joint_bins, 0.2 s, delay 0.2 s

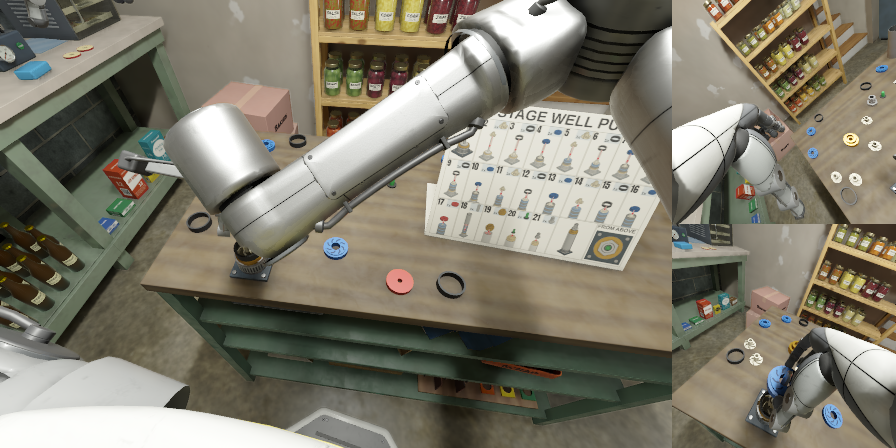R joints 113 11 -89 120 57 -72 139, 391 282 158, -8 29 -95, 98 21 -2, 30, tips 14 19 123, 17 81 124, 7 48 68, -11 47 60. L joints 8 107 33 116 103 -86 37, 474 466 413, 0 0 -100, -100 0 0, 104, tips 9 10 133, 25 -112 135, 6 -113 135, -11 -113 131. Torso joints 676. Base. Camera 128 26 511, 62 18 -76, 28 -96 0

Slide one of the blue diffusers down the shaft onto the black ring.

122 123 119 126 117 129 133 36 128 128 128 128 128 128 128 128 128 128 128 128 128 129 128 127 129 128 128 255 128 128 128 128 128 128 128 128 128 128 128 128 127 128 128 128
